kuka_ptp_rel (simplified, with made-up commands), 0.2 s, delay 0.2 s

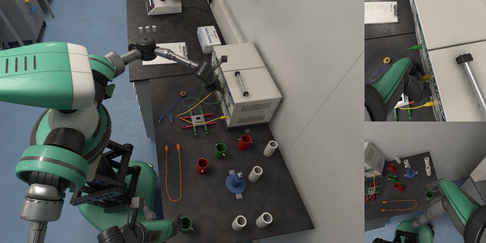R joints -5 68 41 129 98 -84 59, 389 -272 268, -11 67 -73, 94 -16 -29, 96, tips 15 -12 123, 21 106 124, 4 106 125, -13 107 122, -28 104 102. L joints 81 60 -70 99 53 -94 159, 597 348 155, 62 -18 -77, 28 -86 43, 11, tips 17 -29 106, 18 -66 108, 6 -44 69, -10 -41 61, -22 -40 54. Torso joints 229. Base. Camera 474 -457 1016, -6 58 -82, 100 9 -1

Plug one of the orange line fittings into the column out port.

L: PTP_REL {A1 0.76, A2 1.89, A3 1.53, A4 2.19, A5 1.79, A6 -1.40, A7 -0.89}
L: GRIP(13.2)
L: SET_middle({middle_x 0.0, middle_y 0.9, middle_z 1.2})
L: SET_little({little_x -0.1, little_y -0.6, little_z 1.2})
